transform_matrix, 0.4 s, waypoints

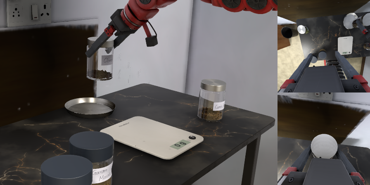R 825 -118 932, 70 4 -71, 5 -100 -2, 73. L 697 173 1147, 0 0 -100, 0 -100 0, 80. Camera 38 737 1180, 57 -76 -30, -79 -61 6
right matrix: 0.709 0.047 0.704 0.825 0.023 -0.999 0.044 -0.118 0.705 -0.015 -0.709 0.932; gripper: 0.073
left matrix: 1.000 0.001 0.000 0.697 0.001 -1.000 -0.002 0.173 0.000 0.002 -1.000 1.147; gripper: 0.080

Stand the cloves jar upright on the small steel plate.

right matrix: 0.708 0.058 0.704 0.862 0.037 -0.998 0.045 -0.122 0.706 -0.006 -0.709 0.948; gripper: 0.056
left matrix: 1.000 0.001 -0.001 0.696 0.001 -1.000 -0.002 0.173 -0.001 0.002 -1.000 1.147
